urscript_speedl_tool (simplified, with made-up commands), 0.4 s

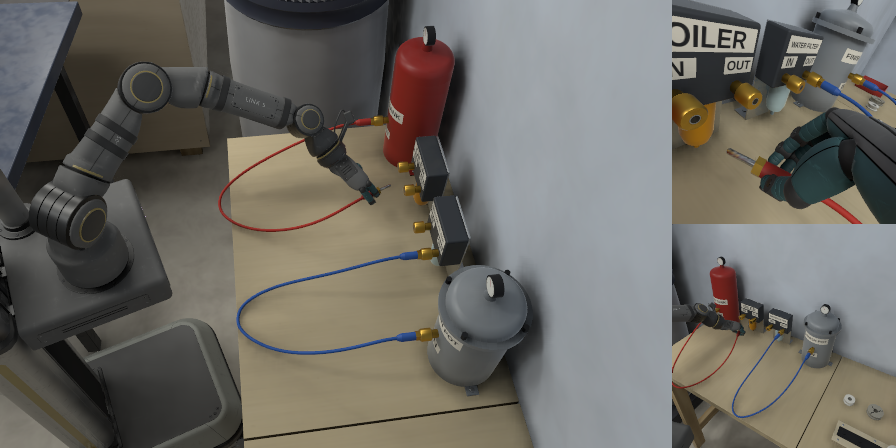R 104 1043 805, 45 88 14, 46 -10 -88, 10, tips 14 27 104, 18 49 105, 3 51 105. Base. Camera 1130, 2 82 57, 100 -3 0

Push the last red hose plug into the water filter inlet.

speedl(in_tool([-0.049, 0.186, -0.069, -0.07, -0.06, 0.49]), a=5)
rq_move(255)
set_thumb([0.000, 0.000, 0.000])
set_index([0.000, 0.000, 0.000])
set_middle([0.000, 0.000, 0.000])
set_base([0.000, 0.000, 0.000])
